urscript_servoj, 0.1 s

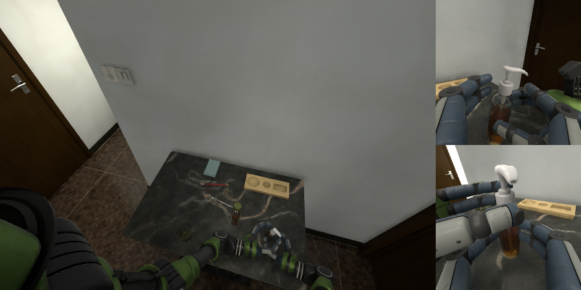R joints 22 -1 53 75 -94 -31, 464 -131 98, 75 63 -21, 64 -76 0, 31, tips 0 -23 144, 12 25 146, -12 24 146. L joints -26 5 46 109 -71 -43, 461 -131 153, 66 -75 3, -75 -66 2, 54, tips 0 36 146, 12 -35 147, -12 -35 147. Torso joints 767. Base. Camera 111 20 1024, 66 19 -72, 27 -96 0
servoj([0.3812, -0.0143, 0.9294, 1.3112, -1.6454, -0.5493]) # right
rq_move(193) # right
set_thumb([0.000, -0.023, 0.144]) # right
set_index([0.012, 0.025, 0.146]) # right
set_middle([-0.012, 0.024, 0.146]) # right
servoj([-0.4489, 0.0923, 0.8004, 1.9104, -1.2306, -0.7562]) # left
rq_move(146) # left
set_thumb([0.000, 0.036, 0.146]) # left
set_index([0.012, -0.035, 0.147]) # left
set_middle([-0.012, -0.035, 0.147]) # left
set_torso([0.767])
set_base([0.000, 0.000, 0.0000])

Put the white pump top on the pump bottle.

rq_move(222) # right
set_thumb([0.000, 0.008, 0.129]) # right
set_index([0.012, -0.002, 0.137]) # right
set_middle([-0.012, -0.003, 0.136]) # right
servoj([-0.4614, -0.0470, 1.2108, 1.5862, -1.0567, -0.2023]) # left
rq_move(144) # left
set_base([0.000, 0.000, -0.0001])
